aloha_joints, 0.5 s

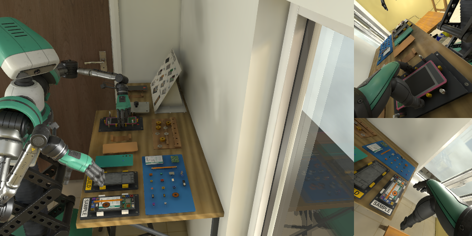R joints -4 46 60 135 72 -109 5, 322 -435 1029, 0 0 -100, 100 0 0, 96, tips 15 -12 123, 21 106 124, 4 106 125, -13 107 122, -28 104 102. L joints 63 73 -60 107 112 -70 -65, 434 242 879, 1 0 -100, 1 100 0, 85, tips 15 3 124, 24 -96 125, 6 -97 125, -10 -41 64, -22 -40 57. Torso joints 220. Base. Camera 495 -1339 1761, 13 87 -48, 99 -14 3
[1.108, 1.276, -1.047, 1.867, 1.963, -1.228, -1.142, 0.88, 0.015, 0.003, 0.124, 0.024, -0.096, 0.125, 0.006, -0.097, 0.125, -0.010, -0.041, 0.064, -0.022, -0.040, 0.057, -0.071, 0.807, 1.055, 2.355, 1.251, -1.909, 0.089, 1.00, 0.015, -0.012, 0.123, 0.021, 0.106, 0.124, 0.004, 0.106, 0.125, -0.013, 0.107, 0.122, -0.028, 0.104, 0.102, 0.220, 0.000, 0.000, 0.000]

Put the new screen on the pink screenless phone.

[1.154, 1.311, -0.997, 1.908, 1.985, -1.261, -1.036, 0.88, 0.015, 0.003, 0.124, 0.024, -0.096, 0.125, 0.006, -0.096, 0.125, -0.010, -0.040, 0.066, -0.021, -0.039, 0.059, -0.071, 0.807, 1.055, 2.356, 1.251, -1.909, 0.089, 1.00, 0.015, -0.012, 0.123, 0.021, 0.106, 0.124, 0.004, 0.106, 0.125, -0.013, 0.107, 0.122, -0.028, 0.104, 0.102, 0.220, 0.000, 0.000, 0.000]
